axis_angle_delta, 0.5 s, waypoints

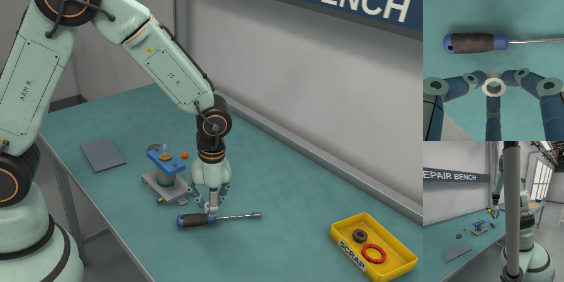R 340 -214 953, 0 0 -100, 46 -89 0, 22, tips 0 -18 146, 17 10 146, -17 9 146. Base. Camera -123 -710 1591, 57 61 -55, 74 -67 3

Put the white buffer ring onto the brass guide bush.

position: 1.7 17.8 8.9; gripper: 0.7; thumb: 0.0 0.9 -0.4; index: -1.3 -0.7 -0.7; middle: 1.3 -0.7 -0.7
